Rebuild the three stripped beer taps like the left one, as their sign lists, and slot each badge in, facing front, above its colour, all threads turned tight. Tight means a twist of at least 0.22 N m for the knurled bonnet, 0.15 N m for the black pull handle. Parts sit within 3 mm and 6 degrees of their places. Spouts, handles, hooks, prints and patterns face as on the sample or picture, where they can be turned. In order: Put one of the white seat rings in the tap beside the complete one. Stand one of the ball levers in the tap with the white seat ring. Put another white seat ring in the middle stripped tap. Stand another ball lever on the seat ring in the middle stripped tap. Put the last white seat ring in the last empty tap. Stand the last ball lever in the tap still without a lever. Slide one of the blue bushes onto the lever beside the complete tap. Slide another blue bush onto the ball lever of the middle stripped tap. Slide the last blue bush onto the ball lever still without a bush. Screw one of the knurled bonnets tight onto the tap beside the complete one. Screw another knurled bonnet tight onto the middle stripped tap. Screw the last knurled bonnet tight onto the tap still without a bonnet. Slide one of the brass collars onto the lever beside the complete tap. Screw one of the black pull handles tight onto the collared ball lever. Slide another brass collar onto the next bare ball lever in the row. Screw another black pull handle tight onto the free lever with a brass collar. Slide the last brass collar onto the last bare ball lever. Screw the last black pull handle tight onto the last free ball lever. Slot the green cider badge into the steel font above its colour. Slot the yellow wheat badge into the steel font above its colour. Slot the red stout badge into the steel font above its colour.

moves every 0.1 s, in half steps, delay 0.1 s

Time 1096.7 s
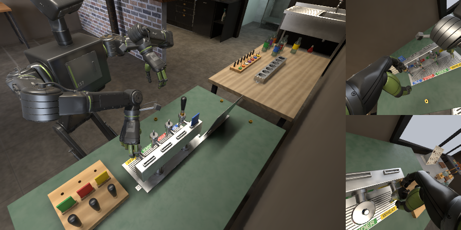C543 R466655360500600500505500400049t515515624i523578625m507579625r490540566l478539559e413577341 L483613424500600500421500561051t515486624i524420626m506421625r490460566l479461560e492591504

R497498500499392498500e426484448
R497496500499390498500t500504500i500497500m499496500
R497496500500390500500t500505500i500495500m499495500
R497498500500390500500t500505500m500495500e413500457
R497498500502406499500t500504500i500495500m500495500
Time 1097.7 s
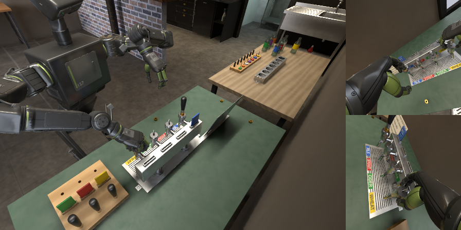C543 R465656360500600500600501508037t515522625i524575626m506573625r490540566l478539559e383570325 L483613423500600500421500561051t515486624i524420626m506421625r490460566l479461560e492591504

R500498500500574500500t502516496i499490498m500488497
R500498500500592500500r500500497l501500497
R500498500500604500500t501513497i499493499m500491498r500500497
R500498500500610500500m500493498r500500497l501500498e589500545
R499498498498612501500t501516496m500492497r500500497l500500498
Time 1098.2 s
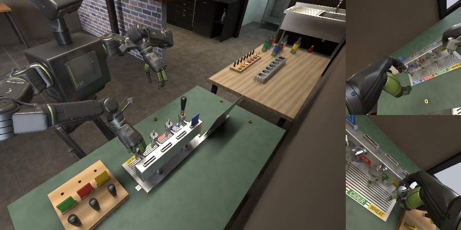C543 R465656360500600501574501433034t515522624i524571625m506570625r490540562l479539556e393578326 L483613423500600500421500561051t515486624i524420626m506421625r490460566l479461560e492591504

R499498498498612501500t502518496i499494499r500500497l500500498
R500498497498612501500t501512497i499496499m500495498r500500499
R500498497500612500500t501503500i500499500m500499500r500500501l500500501e564518552
R498498497500584500500t501499500i500502500m500502500e546498545
R498498497500502500500t502497500i500505500m500504500
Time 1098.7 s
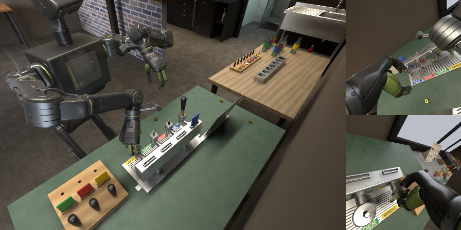C543 R465656360500600500482500402036t513520624i524571625m506571625r490540560l479539555e414581340 L483613424500600500421500561051t515486624i524420626m506421625r490460566l479461560e492591504

R498498497500426500500t502495500i500507500m500508500r500500501l501500501
R496498498500394500500t501495500m500507500r500500502l500500502
R494496499500388500500m500504500l500500503
R496498501500388500500t500499500r500500502l500500502
R498498501500390500500t500507500i499495500m500495500r500500504l500500503
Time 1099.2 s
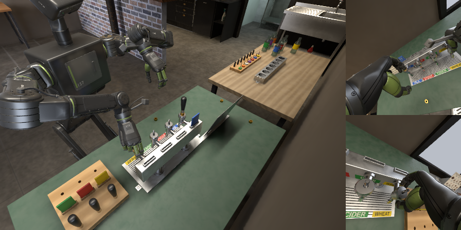C543 R465655360500600500552500415049t515514624i524578625m506579625r490540562l479539558e404576334 L483613424500600500421500561051t515486624i524420626m506421625r490460566l479461560e492591504

R498498501502390499500t500506500
R497498500502396499500t500505500i500495500m500495500
R497496500502412499500t500504500i500495500m500495500e444494480
R498496501502428499500t500504500i501500500m500495500e470476498
R498498501502440499500t500504500i499500500m500499500
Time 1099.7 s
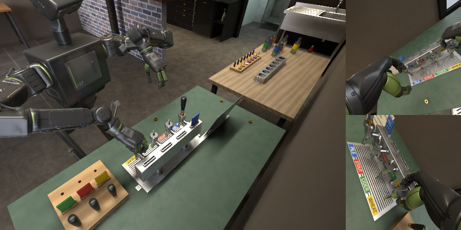C543 R465656360499600499600501492037t515521624i524574626m506572626r490540566l478539560e384576323 L483613423500600500421500561051t515486624i524420626m506421625r490460566l479461560e492591504

R500498503502482499500t500502499i499497499m500498499e496502498
R500498503500536500500t501508498i499493499m500495498r500500498l501500498e504538489
R498498501500566500500t501514497i499491499m500492498r500500497e514558489
R499498498500584500500t502517496i499491498m500490497l501500497
R499498498500602500500t502515496m500491497r500500497
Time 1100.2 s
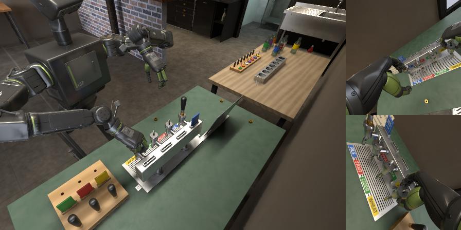C543 R465656360499600500597501477034t515523624i524573626m506572625r491540564l479539558e383580322 L483613423500600500421500561051t515486624i524420626m506421625r490460566l479461560e492591504

R500498500500610500500t501511498i499494499m500494498r500500497l500500497
R502498499500612500500t501513497i499493499m500493498
R500498497498612501500t501516497r500500497l500500498
R500498497498612501500t502518496i499493499m499493498l500501498
R499498498498610501500r499500497l500501498e573508557
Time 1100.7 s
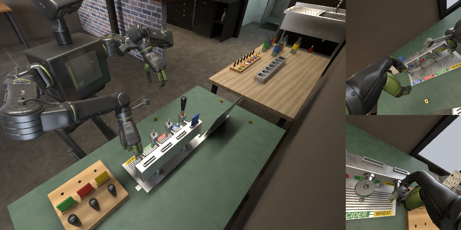C543 R465656360500600500520500402034t514521624i524571625m506570625r491540559l479540554e408584334 L483613424500600500421500561051t515486624i524420626m506421625r490460566l479461560e492591504

R498500497498612501500t503517496i499495499m500494498e563476565
R498500497500612500500t501507499i500498499m500497499r500501500e555464566
R498498497500610500500t500499500i500501500m501500500r501500502l500499501e539484550
R499498496500546500500t500497500i500503500m500503500
R499498496500456500500t501496500i500504500m500504500
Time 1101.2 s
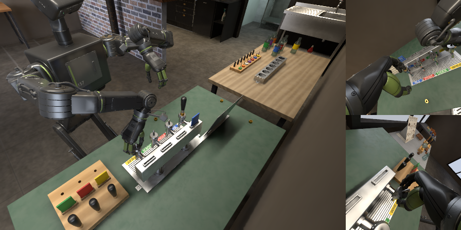C543 R466656360500600499438499421037t513520624i524572625m506571625r491540559l478540553e420580347 L483613424500600500421500561051t515486624i524420626m506421625r490460566l479461560e492591504

R495498497502404499500t502494500i500506500m500507500r500500502l500500502
R494498499500390500500l500500503
R496496501500390500500m500503500r499500502l500500503
R498498501500390500500t501500500r499500502l500500503
R500498500500390500500t500501500
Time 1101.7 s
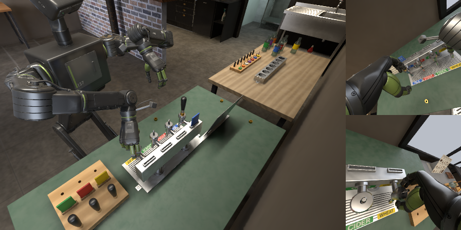C543 R465656360500600500524500403049t515514624i524578625m506578625r490540562l478539557e411574340 L483613424500600500421500561051t515486624i524420626m506421625r490460566l479461560e492591504

R497498500500390500500t500504500i500498500m500498500r500500504l501500502
R497496500502390499500t500506500i500495500m500495500
R497498500502392499500
R497496500502404499500t500504500i500495500m500495500e436500474
R499496498502422499500t500504500i500500501m500495500e460484491
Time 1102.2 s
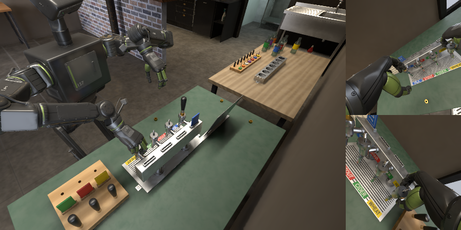C543 R465656360499600499595501470039t515520624i524574625m506574625r490540566l479539559e389574326 L483613423500600500421500561051t515486624i524420626m506421625r490460566l479461560e492591504

R498498501502432499500i499500500m500498500e484472505
R500498503502448499500t500504500m500501500
R501496502502472499500t500499500i500498500m500499500
Rt500505499i500495499m500495499r500501499
Rt501511498i500492499m500492498r500500497l500500497
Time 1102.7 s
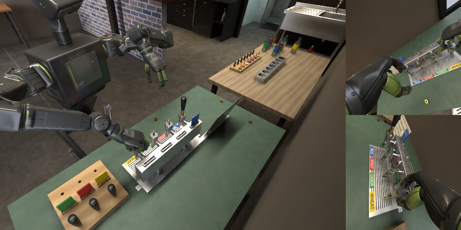C543 R465656360500600500599500517037t515521624i523574626m506573626r490540566l479539559e383568326 L483613423500600500421500561051t515486624i524420626m506421625r490460566l479461560e492591504

Rt501513498
R496498501500512500500r500500497
R497500502498538501500t501512497r500500497l501501498e499536486
R498500501498560501500t501513497i499493499m500493498r500500497l501501498e501560479
R497498500500572500500t502514496i499492498m500492497r500500497l500501498e516558488
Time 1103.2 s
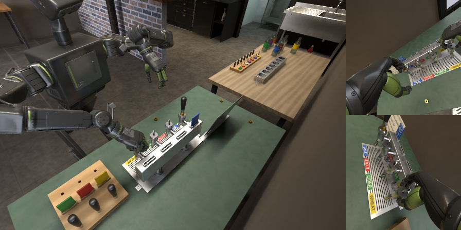C543 R465656360499600500600501498034t514523624i524573626m506572625r490540561l479540556e383572324 L483613423500600500421500561051t515486624i524420626m506421625r490460566l479461560e492591504

R499498498500590500500t503516496i499491498m500491497r500500497l500500498
R500500500500604500500t502517496l500500498
R500498500499610498500t501515496i499492498m500493498r500501498l500501498
R500498500498612501500t502517496m500492498l500501498
R502500499500612503500t502518496e588502558
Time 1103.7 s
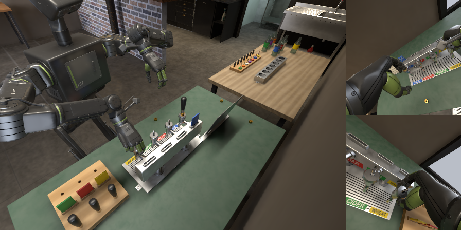C543 R465656360500600500560500420034t515522624i524571625m506570625r491540558l479541552e397580328 L483613424500600500421500561051t515486624i524420626m506421625r490460566l479461560e492591504

R500498497498612501500t502513498i499495500m500495499e577498559
R500498497498612501500t501504500i500499500m500499500l500500501
R499500498500590500500t501500500i500502500m500502500e550502547
R499500498500508500500t502498500i500505500m500504500
R498498497500430500500t502496500i500506500m500506500r500500501
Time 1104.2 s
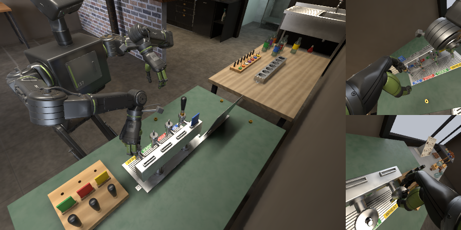C543 R466656360500600500477500403037t513520624i524572625m506572625r491541557l478541552e415581342 L483613424500600500421500561051t515486624i524420626m506421625r490460566l479461560e492591504

R495498497500396500500t502495500i500505500m500506500r500499504l500500502
R494498499500390500500l501498505
R496498501500390500500t500499500r500498503
R498496501502390499500t500507500i499495500m500495500r499500505l500498505
R498496501502390499500t500506500m500495500
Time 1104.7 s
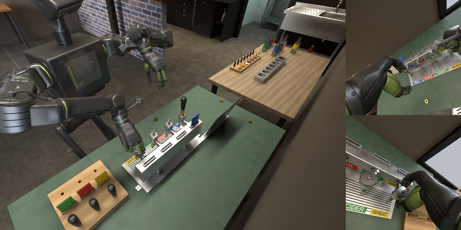C543 R465656360499600500568500426048t515515624i524578625m506578625r491539562l479539557e401576331 L483613424500600500421500561051t515486624i524420626m506421625r490460566l479461560e492591504

R500496500502394499500t500505500i500495500m500495500l500500502
R497498500502410499500t500504500i500496500m500495500e444496480
R497498500502426499500t500504500i500501500m500495500e469478496
R498498501502438499500t500501500i500499500m500499500
R500498503502482499500t500507498i500495499m500496498r500501499l500500499e492502496
